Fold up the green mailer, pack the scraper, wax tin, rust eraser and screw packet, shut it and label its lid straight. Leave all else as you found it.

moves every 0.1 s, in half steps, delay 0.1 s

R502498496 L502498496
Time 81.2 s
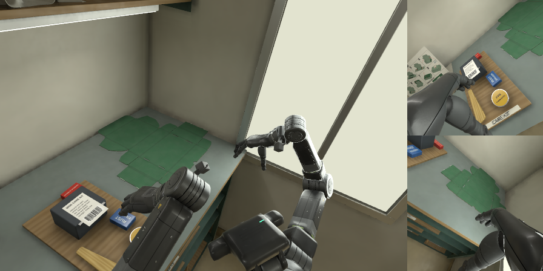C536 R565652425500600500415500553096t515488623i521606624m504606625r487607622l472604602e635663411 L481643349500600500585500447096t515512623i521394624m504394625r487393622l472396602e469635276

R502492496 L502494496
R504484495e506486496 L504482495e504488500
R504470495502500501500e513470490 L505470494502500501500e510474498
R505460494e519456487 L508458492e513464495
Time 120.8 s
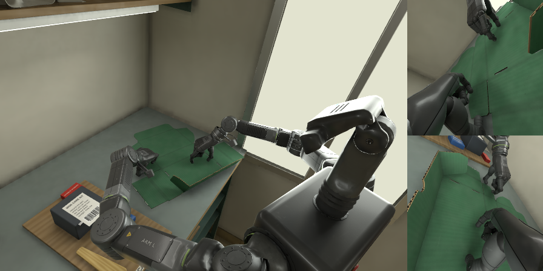C536 R523690461498600501404498473040t511511619i515587622m507544574r490541566l478539560e618638443 L465692445497596527446521418031t514486607i516423607m506456574r490460566l478461560e462645338

Ri500507501 L510480505t505496498
Ri500507500 L511474506t505496497
Rt499500500 L514472509t505496497
Rt499499500 L519468512
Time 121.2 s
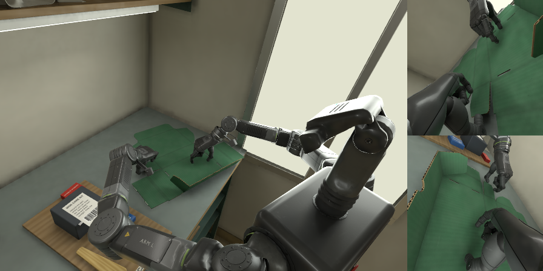C536 R523690461498600501404498473040t512511620i515588623m507544574r490541566l478539560e618638443 L464689444497596527446521418029t516483607i516423607m506456574r490460566l478461560e461645337

L529458520500500497500
Rt499499500 L537452528503502494500
Rt499499500i500508500 L549450539507502493500e506482524
L558460545510504491500t504500499
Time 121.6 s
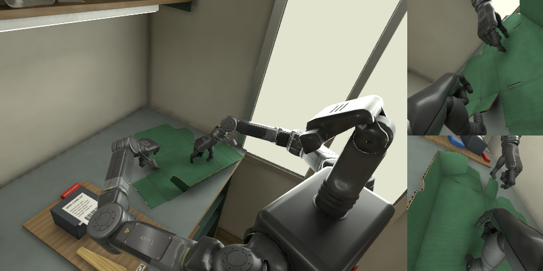C536 R523690461498600501404498473040t512511620i515587622m507544574r490541566l478539560e618638443 L468679447499596529446524419026t516481606i516423607m506456574r490460566l478461560e461641339

L562476549515504486500
L560492548520506484500t503503500
Ri499507500 L553510543525508480500t502504501
L545522537526508478500t501505501
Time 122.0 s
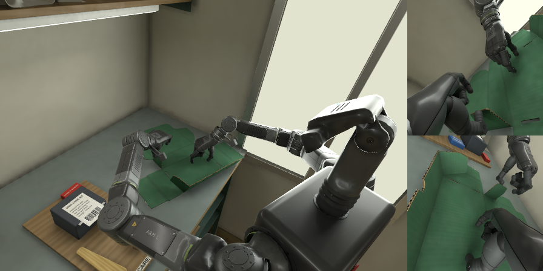C536 R523690461498600500404498473040t512512619i515589622m507544574r490541566l478539560e618638443 L480674457509592539446537425025t519480605i516423607m506456574r490460566l478461560e464642344

L538528533526508478500t499504501
Rt499498501 L532528522523508481500t498503500
Rt499497501 L517506501509508492500t498502500
L504478475493508501500t498501500
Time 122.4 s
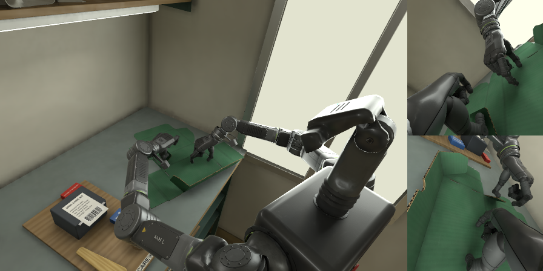C536 R523690461498600500404498473040t511512619i515588622m507544574r490541566l478539560e618638443 L489678462524582551448556435029t518484607i516423607m506456574r490460566l478461560e473652348

L494452449480508508500
L487452430473508509500t499500499e439448458
L475468417473506509500e441454445
L465496409476502509500t499499500e449470436
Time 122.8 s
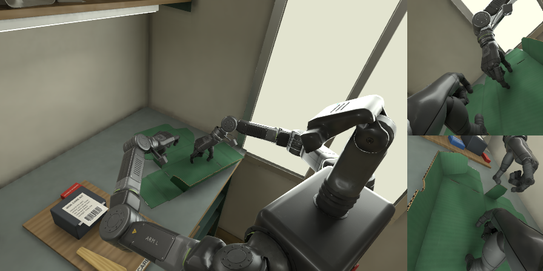C536 R523690461498600500404498473040t511511620i515588622m507544574r490541566l478539560e618637443 L487670451521590539442544431029t517484607i516423607m506456574r490460566l478461560e466647342

L459518405478500509500
Rt499497501i500508501 L457524406480500508500
L456530408480498508500
Rt499496501 L457534415483496508500
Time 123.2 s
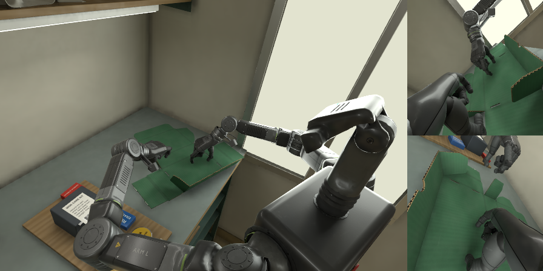C536 R523690461498600500404498473040t511511620i515588623m507544574r490541566l478539560e618637443 L479674432515595526440530426028t516483607i516423607m506456574r490460566l478461560e456643329

L458546422487494507500
Rt499496500 L460556430490490504500e487504433
Ri500509499 L460562436493488504500e490506433
L464560446497488503500
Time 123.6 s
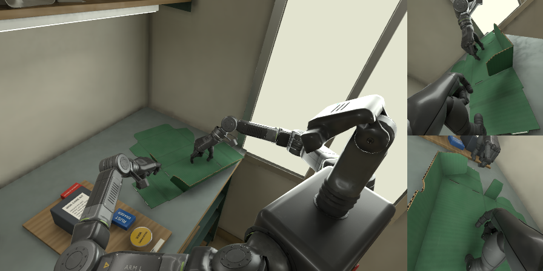C536 R523690461497600500404498473040t511510620i515587623m507544574r490541566l478539560e618637443 L470683416509598519443521421028t516483607i516423607m506456574r490460566l478461560e452643315

L476544465499492501500
Rt499497500i500509499
hold
Rt499498501i500510500
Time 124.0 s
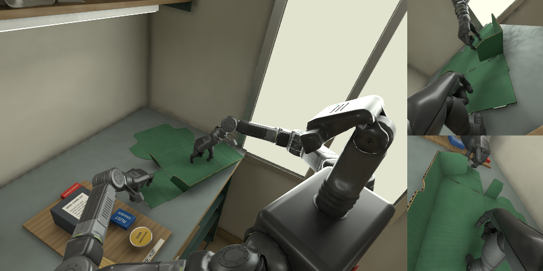C536 R523690461498600500404498473041t511510619i515588622m507544574r490541566l478539560e618638443 L466690410508598519447520418028t516483607i516423607m506456574r490460566l478461560e451645307

Rt499499500
L500510503
Rt499499500 L500524503
Rt500499500i500508500 L505530506
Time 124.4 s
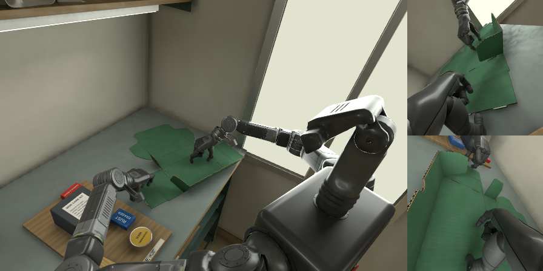C536 R523690461497600500404498473041t511511619i515589622m507544574r490541566l478539560e618638443 L466691410507598519446520418028t516483607i516423607m506456574r490460566l478461560e451645307

L512518513
L518512516
Rt500500501 L519512518t501500500
Ri501507501 L515512513
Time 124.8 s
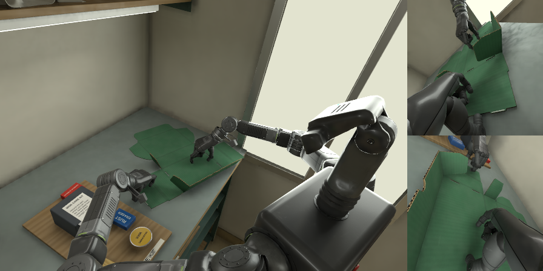C536 R523690461497600501404497473041t511511619i515589622m507544574r490541566l478539560e618638443 L468693412507598518447519418029t515483607i516423607m506456574r490460566l478461560e452646308

Rt501500500 L515512513t502499499
L515512513500500497500t503498499
Ri501507500
Rt501498501 L512510510t504497499
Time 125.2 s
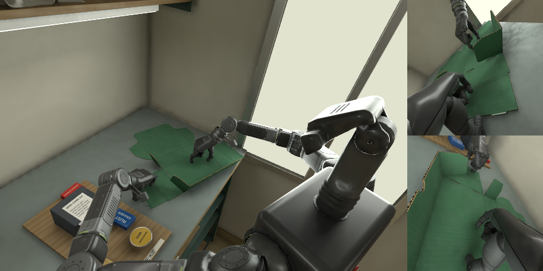C536 R523690461497600501404497473040t512511619i515588623m507544574r490541566l478539560e618638443 L468693413506598518447518417031t514485607i516423607m506456574r490460566l478461560e452646309

Rt501498501i501508500 L510504507t504496499
L508498506
Rt501498501 L507492505t504495498
Rt502498501 L508486506
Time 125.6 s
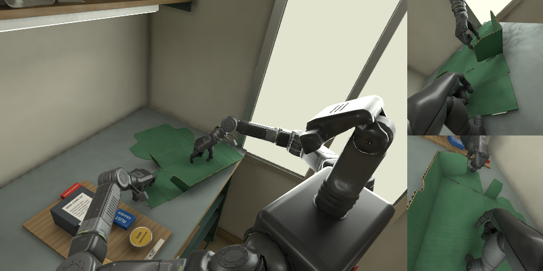C536 R523690461497600500404497473040t512511619i515588623m507544574r490541566l478539560e618638443 L468692413507598518446518418030t515485608i516423607m506456574r490460566l478461560e452646309

L510480507
Rt501498500 L514474512t504496497
L519470515t504496497
Rt500498500 L526468522500500500500
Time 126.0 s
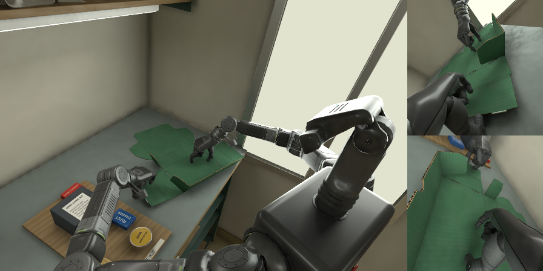C536 R523690461497600501404498473040t513511619i515588623m507544574r490541566l478539560e618638443 L468689413507598518447519418029t516484607i516423607m506456574r490460566l478461560e452645309

Ri500509500 L536472530497500503500
L545478537496500504500t502497498e498484537
Rt500498501 L535480535t498502501
Rt499498501 L536486533t497504501
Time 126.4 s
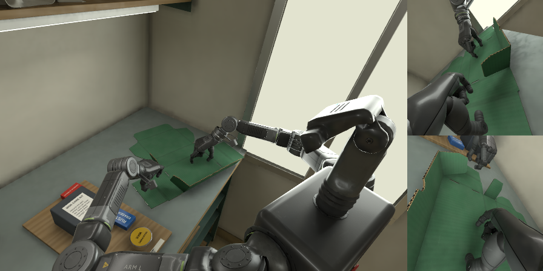C536 R523690461497600500404497473040t512512619i515590622m507544574r490541566l478539560e618638443 L475684418505599516446516417024t519479605i516423607m506456574r490460566l478461560e451642314

Rt498497501i500506500 L533492532
L515494516
Ri500506500 L479494486t499501500
Ri500505500 L452500460
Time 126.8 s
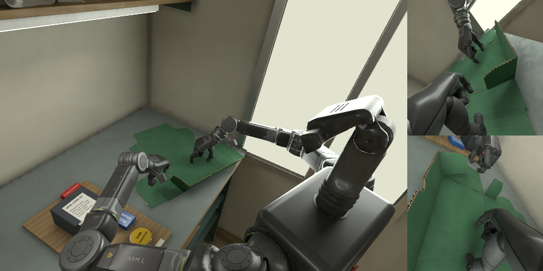C536 R523690461497600500404498473040t512512619i515590622m507544574r490541566l478539560e618638443 L480682422505599516446516417028t516483606i516423607m506456574r490460566l478461560e452642320

L442514452
Rt498497500 L452530460
Ri500505500 L468540475
L484538488
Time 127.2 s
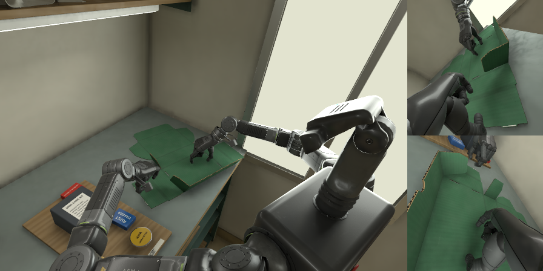C536 R523690461498600501404498473040t511511619i515589622m507544574r490541566l478539560e618638443 L469685414505599516446516417028t516483606i516423607m506456574r490460566l478461560e451642311

Rt499497500 L493522495
hold
Rt499498500 L499500501
hold
Rt500499501i501505501 L499502501
L490508495503500497500
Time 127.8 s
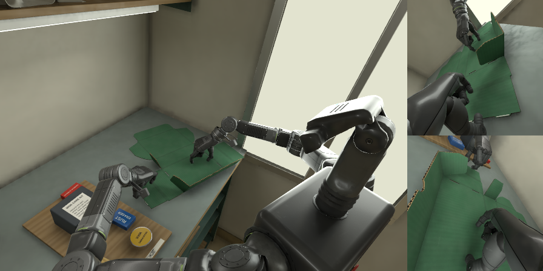C536 R523690461497600500404497473041t511511619i515589622m507544574r490541566l478539560e618638443 L468689412505599516446516417028t516483606i516423607m506456574r490460566l478461560e451644309

L484518488503500494500
Rt499499500 L485528489503500494500
L494528497
Ri500504500 L507520507e503502506
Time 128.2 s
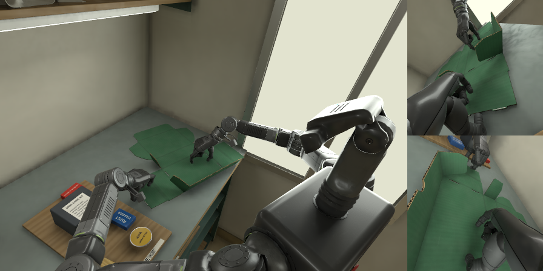C536 R523690461497600500404497473040t512511619i515589622m507544574r490541566l478539560e618638443 L466692411507598518447519418028t516483606i516423607m506456574r490460566l478461560e452646307

L515512513
L519512518
Rt499499501 L516512518
L515512513t502500500
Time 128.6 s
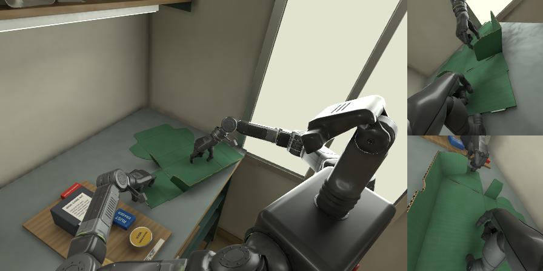C536 R523690461497600500404497473041t511511618i515589622m507544574r490541566l478539560e618638443 L468693412507598518447519418028t515483606i516423607m506456574r490460566l478461560e452645309

L515512513
Rt499499500i502504501
Ri502504501 L514512512
Rt500499500 L511508509t503497499
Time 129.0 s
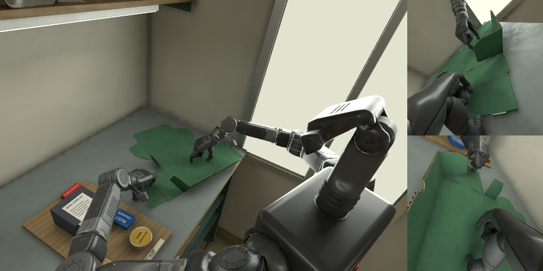C536 R523690461498600501404498473041t511510619i514588622m507544574r490541566l478539560e618638443 L468693413506598518447518417030t515485607i516423607m506456574r490460566l478461560e452645310

L508502506t503496499
L507496505
L507488505t503496499
L508482506t503496498
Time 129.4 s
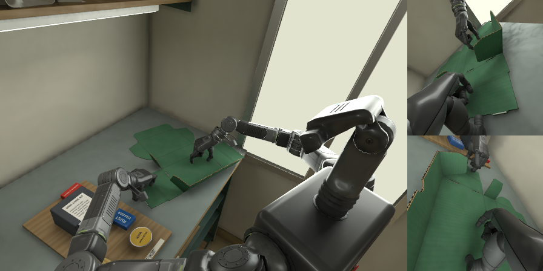C536 R523690461497600500404497473041t512510619i515588622m507544574r490541566l478539560e618638443 L468692413507598517446518418030t515485608i516423607m506456574r490460566l478461560e452645309

L511476509t503496498
L515474513t503496498
L521472516t503496498
Rt499500500 L519480515
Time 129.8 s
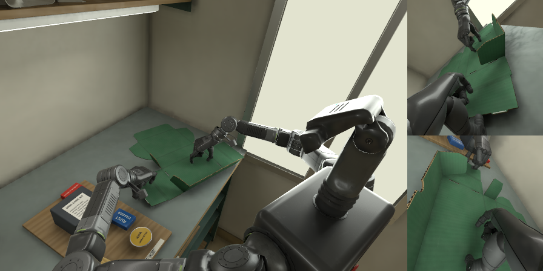C536 R523690461497600500404497473041t512510619i515588622m507544574r490541566l478539560e618638443 L468689413507598518447519418029t516484607i516423607m506456574r490460566l478461560e451644309

Ri501505501 Lt503495497
L515500511
hold
Lt502496498
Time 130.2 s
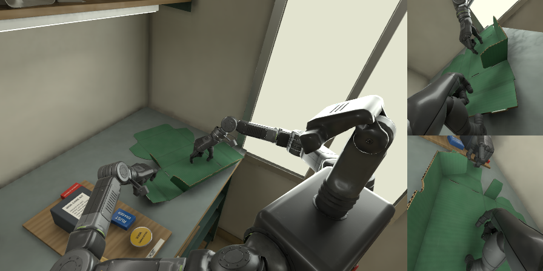C536 R523690461497600500404497473041t512510619i515588622m507544574r490541566l478539560e618638443 L468686413507598518446519418028t516483606i516423607m506456574r490460566l478461560e451643310

Rt499500500
L516496512
L519486515
L525476521
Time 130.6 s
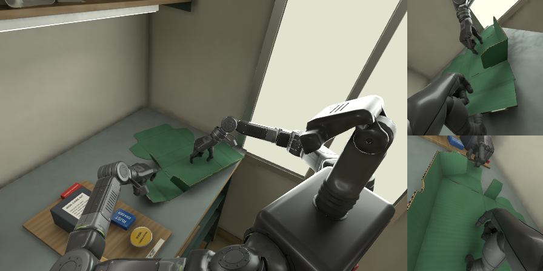C536 R523690461497600500404497473041t512510619i515588622m507544574r490541566l478539560e618638443 L469685413507598518446519418027t516482606i516423607m506456574r490460566l478461560e451643310

L530472527499498501500t502498499
Ri501505501 L537474531497498503500
L538480533497500503500
L523490519497500503500t501500500
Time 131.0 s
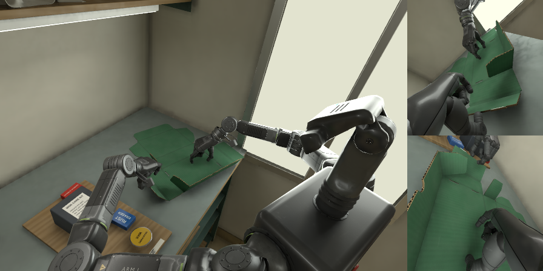C536 R523690461497600500404497473041t511510619i515589623m507544574r490541566l478539560e618638442 L473679417506598517447518417026t517481606i516423607m506456574r490460566l478461560e451640313

L495500494t501501500
L471510475t501502500
Rt498499500i500504500 L457518466t499502501
L463532469t499502501e497504467
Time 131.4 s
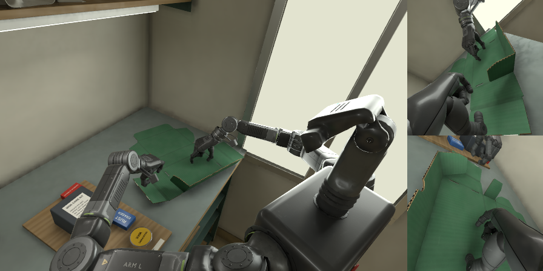C536 R523690461496600500404496473040t512511619i515589623m507544574r490541566l478539560e618638443 L473678416504599516447516417026t518481606i516423607m506456574r490460566l478461560e450640314

L468548475
Ri500503500 L482552487t499501500
L497546500
Rt499499501i501503501 L508528509
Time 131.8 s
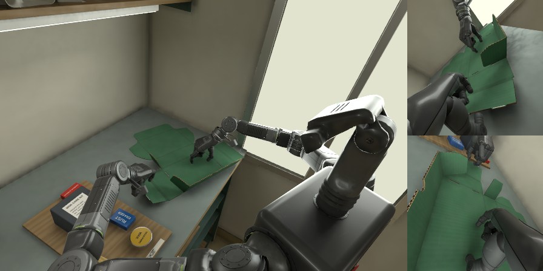C536 R523690461497600500404497473041t511511618i515589622m507544574r490541566l478539560e618638443 L467686411505599516447516417028t517483607i516423607m506456574r490460566l478461560e450642308

Ri501503501
hold
Rt499499500
hold
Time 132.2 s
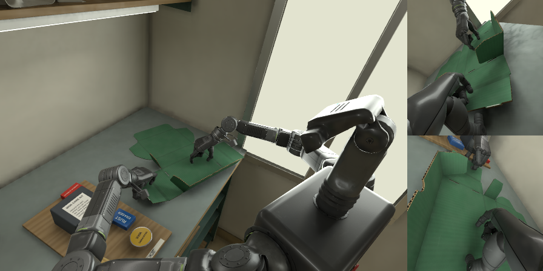C536 R523690461497600500404497473041t511511619i515589622m507544574r490541566l478539560e618638443 L468690412505599516447516417028t516483606i516423607m506456574r490460566l478461560e451644309

Rt500499500 L501500504
L509504510
L519508521
L527496527
L531482531
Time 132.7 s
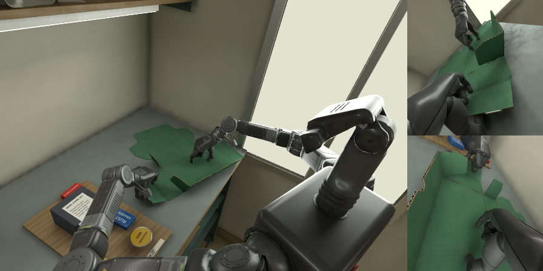C536 R523690461497600500404497473041t511510618i515589622m507544574r490541566l478539560e618638443 L470691414505599516447516417028t516483606i516423607m506456574r490460566l478461560e452644311

L530482530
L529496525
Ri500503501 L527512524501500499500
L525526524503500497500
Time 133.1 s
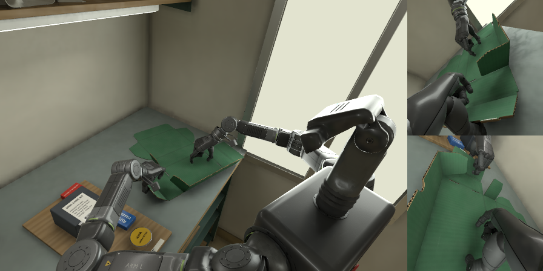C536 R523690461497600500404497473041t511510619i515588622m507544574r490541566l478539560e618638443 L477688420505599517447516417028t516483607i516423607m506456574r490460566l478461560e453645317

L522534521
L522538518e509514516
L519534515
Rt500499500 L519536515
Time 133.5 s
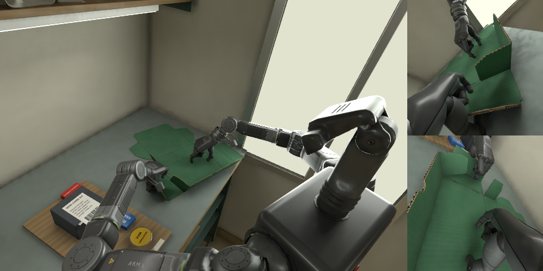C536 R523690461497600501404497473041t511510619i514588622m507544574r490541566l478539560e618638442 L479690422505598518447518417029t515484607i516423607m506456574r490460566l478461560e454646319

Rt501499500i502503500 L518536513t502499500
Rt500499500 L515536511
Ri503504501 L512530508500502497500
L510524505t503497499
